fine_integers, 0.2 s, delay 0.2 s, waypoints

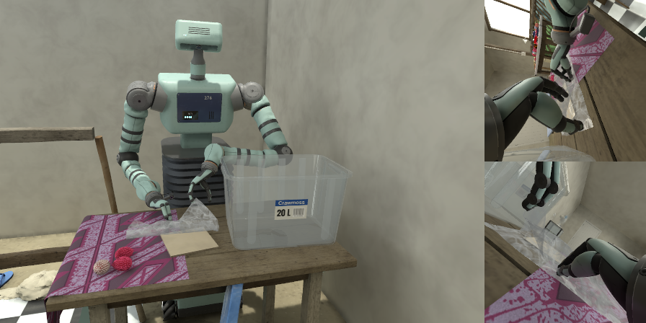R 451 -151 615, 59 29 -76, 77 9 63, 0, tips 11 36 105, 14 45 106, 5 38 53. L 391 -32 669, 48 12 -87, -38 92 -9, 52, tips 13 -7 104, 17 -72 105, 3 -72 105. Camera 1529 -192 1109, -93 26 -24, 26 97 2
45133,-15051,61495,17086,20881,9124,0,1091,3631,10523,1385,4482,10595,540,3773,5289,39088,-3157,66874,-5331,25665,219,5241,1300,-676,10444,1735,-7168,10528,308,-7186,10528

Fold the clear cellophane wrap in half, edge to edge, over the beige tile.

45143,-15100,61303,17264,20894,8964,36,1424,5080,9982,1677,2943,9982,541,3774,5282,39376,-3108,69692,-7475,25379,481,5308,1379,-690,10446,1738,-7105,10529,330,-7179,10530
